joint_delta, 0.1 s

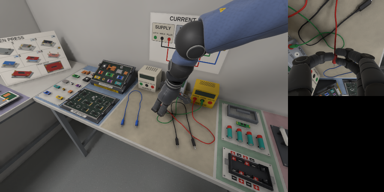R joints 126 9 -111 125 -52 7 41, 552 158 78, 16 19 -97, -96 24 -11, 2, tips 0 -16 159, 15 7 161, -15 10 161. Torso joints 564. Camera 130 37 529, 67 36 -65, 47 -88 0

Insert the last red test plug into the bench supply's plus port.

R487495510504501396661498t500512493i500490494m500490494 T501
